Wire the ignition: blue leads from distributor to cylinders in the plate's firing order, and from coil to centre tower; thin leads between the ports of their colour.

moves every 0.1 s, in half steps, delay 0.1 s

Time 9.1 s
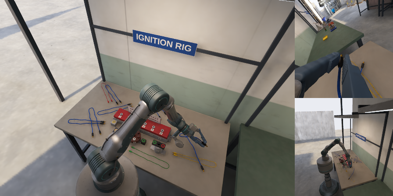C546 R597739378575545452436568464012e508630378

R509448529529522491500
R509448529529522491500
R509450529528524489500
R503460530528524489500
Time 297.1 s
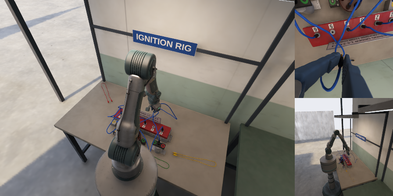C546 R515735450506595530439480576012e494592386

R498500498
R500502500
R500500500
hold
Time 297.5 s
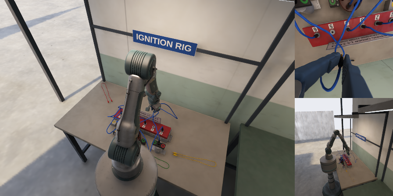C546 R515736450506595530438480576012e494592387

hold
hold
hold
hold
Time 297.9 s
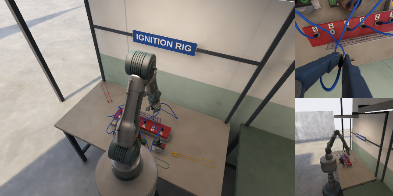C546 R516736450506595530438480576012e494592387

R488504480502510500500
R479510461504520499500
R472514444504528497500
R471518438503532495500
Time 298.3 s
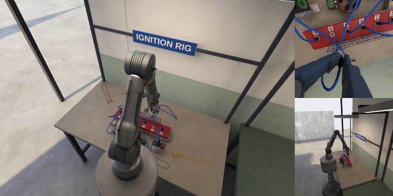C546 R514737447508595530444479580012e493592386

R473528440499534492500
R478536443494534489500
R484546454491534485500
R490554465489532484500
